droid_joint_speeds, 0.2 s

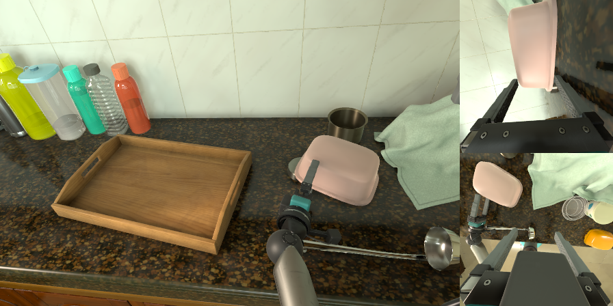R joints 110 16 -95 72 -72 97 -124, 462 -26 314, 0 0 -100, 0 -100 0, 80. L joints -3 10 14 91 84 -31 9, 507 236 55, 95 -29 -14, -12 11 -99, 80. Torso joints 301. Camera -19 311 609, 73 17 -66, 14 -99 -10

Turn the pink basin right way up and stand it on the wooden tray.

[0.00, 0.00, 0.00, 0.00, 0.00, 0.00, 0.00, 0.00, 0.09, -0.01, -0.04, -0.05, -0.03, 0.02, 0.02, 0.00, 0.000]
